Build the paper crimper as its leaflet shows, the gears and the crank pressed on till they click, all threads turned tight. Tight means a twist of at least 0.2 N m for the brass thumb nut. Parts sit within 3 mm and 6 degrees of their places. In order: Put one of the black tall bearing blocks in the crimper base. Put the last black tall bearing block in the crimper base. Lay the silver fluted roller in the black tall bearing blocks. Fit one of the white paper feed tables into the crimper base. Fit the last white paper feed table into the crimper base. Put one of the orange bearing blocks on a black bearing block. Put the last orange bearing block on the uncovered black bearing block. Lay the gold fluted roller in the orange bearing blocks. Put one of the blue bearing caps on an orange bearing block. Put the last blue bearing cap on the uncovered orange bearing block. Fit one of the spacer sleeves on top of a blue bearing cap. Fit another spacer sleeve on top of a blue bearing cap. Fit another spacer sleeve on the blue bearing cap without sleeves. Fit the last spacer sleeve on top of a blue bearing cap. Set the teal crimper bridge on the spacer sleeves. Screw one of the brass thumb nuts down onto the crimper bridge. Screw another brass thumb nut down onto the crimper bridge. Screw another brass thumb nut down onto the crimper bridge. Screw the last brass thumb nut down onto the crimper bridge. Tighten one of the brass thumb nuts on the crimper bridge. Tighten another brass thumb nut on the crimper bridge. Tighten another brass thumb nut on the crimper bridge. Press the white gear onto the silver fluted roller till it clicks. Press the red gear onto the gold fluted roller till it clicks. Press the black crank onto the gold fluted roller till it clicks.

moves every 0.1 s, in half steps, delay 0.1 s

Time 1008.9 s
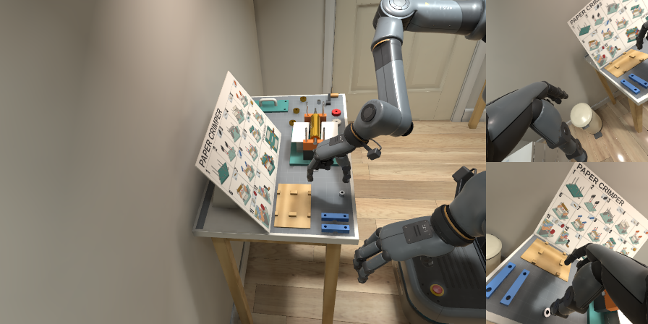C544 R532681413498600494404499527052t517500623i528593625m506544575r487541567e588609492 L547652332500600499600500492096t517513622i529394623m506393625r482393621e653623301

R508540429
R506526445
R503512470
hold
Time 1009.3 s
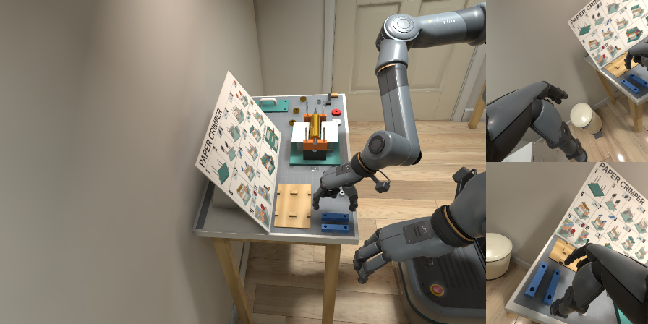C544 R534691396498600494404500527052t517500623i528593625m506544575r487541567e587617476 L547652332500600499600500492096t517513622i529394623m506393625r482393621e653623301

hold
hold
R502514502
R502528502
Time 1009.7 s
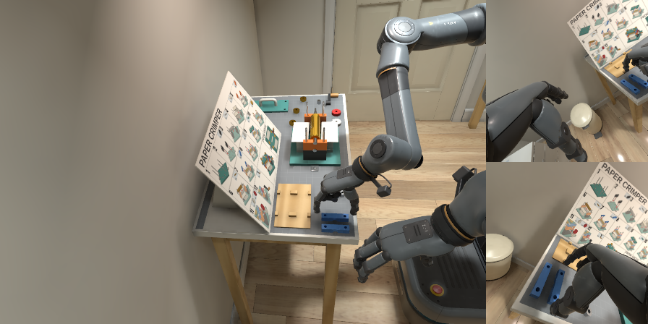C544 R534691396497600493404499527052t517500623i528593625m506544575r487541567e587617476 L547652333500600499600500492096t517513622i529394623m506393625r482393621e652623301

R500532502
R500526502
R500516502
hold
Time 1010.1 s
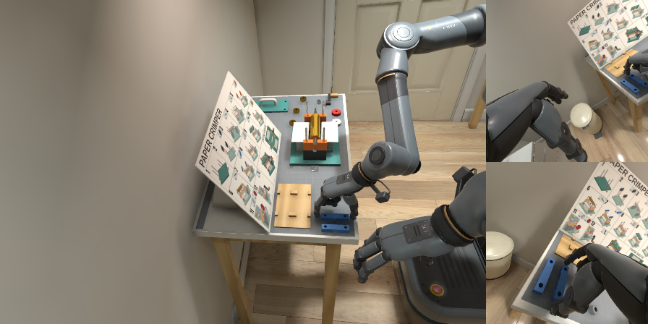C544 R534697396497600493404499527052t517500623i528593625m506544575r487541567e587621475 L547652333500600499600500492096t517513622i529394623m506393625r482393621e652623301

hold
hold
Rt500506500i500494500
hold
hold
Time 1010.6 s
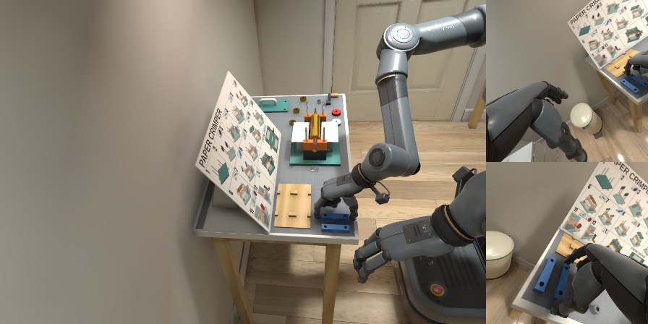C544 R534698396497600493404499527046t517503623i527589625m506544575r487541567e587621475 L547652332500600499600500492096t517513622i529394623m506393625r482393621e652623301

Rt500501500i500498500
Rt500506500i499493500m500500499r500500499
Rt500511500i499488500m500500497r500500497
Rt501515500i499486500
Rm500500497r500500497
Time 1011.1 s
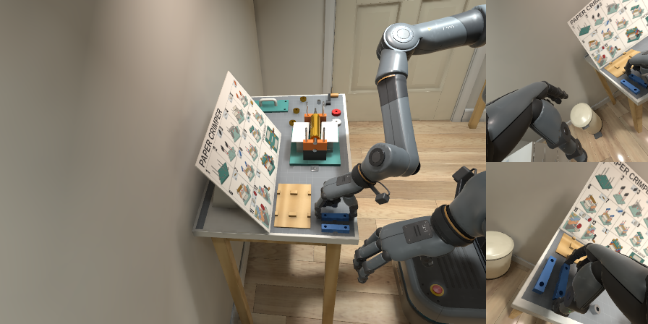C544 R534698396497600493404499527045t516504623i527587625m506544573r487541564e587621475 L547652332500600499600500492096t517513622i529394623m506393625r482393621e653623301

R500486500t502516500i499486499m500500497r500500497
R500462502t502515500m500500497r500500497e499474508
R500438518m500500497r500500497e498456522
R497422541
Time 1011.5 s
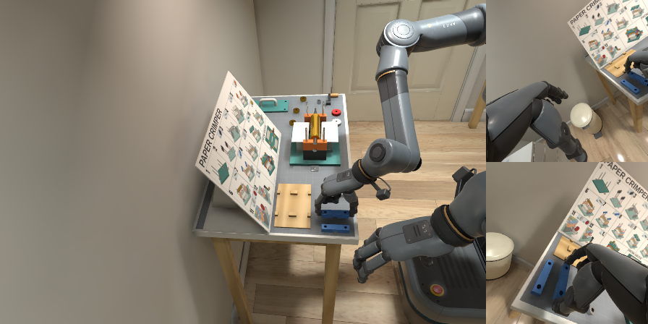C544 R534692397497600493404499527044t516505623i527587625m506544570r487541561e587618476 L547652332500600499600500492096t517513622i529394623m506393625r482393621e653623301

R495420563m500500497r500500497
R495424577
R493432583
R491436585t503515500m500500497r500501498e521456582
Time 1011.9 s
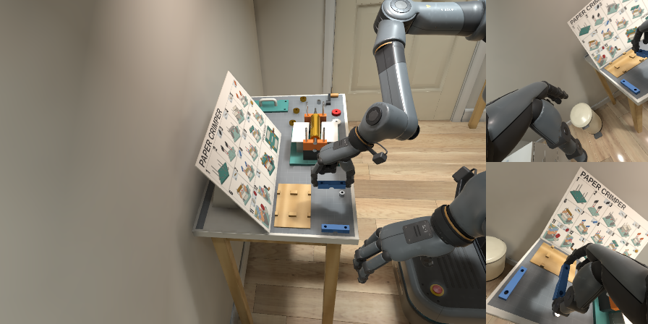C544 R533676411497600493404499527044t516505623i527587625m506544566r487541558e588608489 L547652333500600499600500492096t517513622i529394623m506393625r482393621e653623301

R492442589
R492446593
R493450595m500501499r500502499
R493456597e540476574
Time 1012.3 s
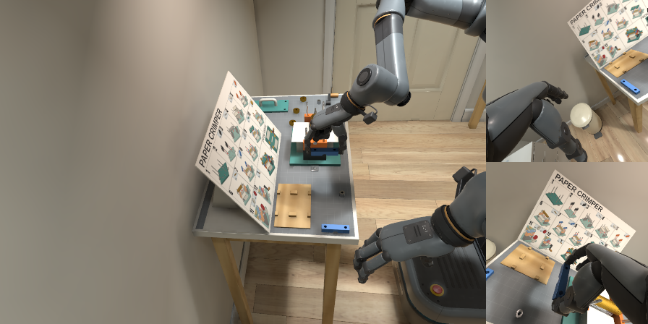C544 R531663430497600493404499527044t517505623i527587625m506544564r487542557e593601507 L547652332500600500600500492096t517513622i529394623m506393625r482393621e653623301

R491466596e542482568
R490478592e541490562
R494500575e534498549
R495522547
